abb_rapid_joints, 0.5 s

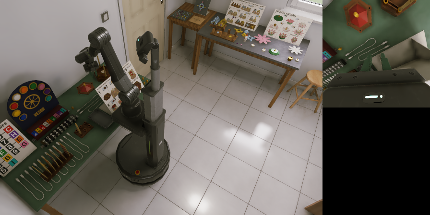R joints -1 29 98 -1 53 28, 486 -57 244, 0 -1 -100, -44 -90 1, 27. Torso joints 506. Base. Camera -686 750 1469, 33 -53 -78, -84 -54 1
MoveAbsJ [-1.3,29.3,98.0,-0.5,52.5,27.9], vmax, fine, tool0;
g_MoveTo 26.7;
Set_torso [505.6];
Set_base [0.0,0.0,0.0];

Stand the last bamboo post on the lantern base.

MoveAbsJ [-21.4,24.5,107.1,-0.1,48.4,47.8], vmax, fine, tool0;
Set_base [0.1,0.0,0.0];
